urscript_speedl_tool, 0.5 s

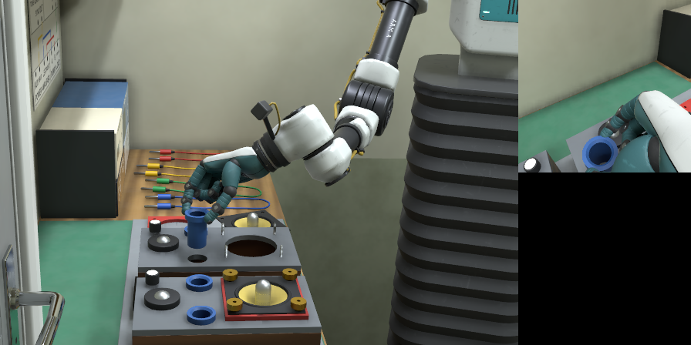R -81 508 1225, -44 74 -51, -76 -1 65, 22, tips 15 20 124, 15 71 125, 7 45 63, -10 42 56, -22 41 51. Base. Camera 697, 1 34 94, 100 -4 0

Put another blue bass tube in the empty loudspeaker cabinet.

speedl(in_tool([-0.015, -0.006, 0.020, 0.00, 0.00, 0.00]), a=5)
rq_move(236)
set_thumb([0.000, 0.000, 0.000])
set_index([0.000, 0.000, 0.000])
set_middle([0.000, 0.000, 0.000])
set_ring([0.000, 0.000, 0.000])
set_little([0.000, 0.000, 0.000])
set_base([0.000, 0.000, 0.000])
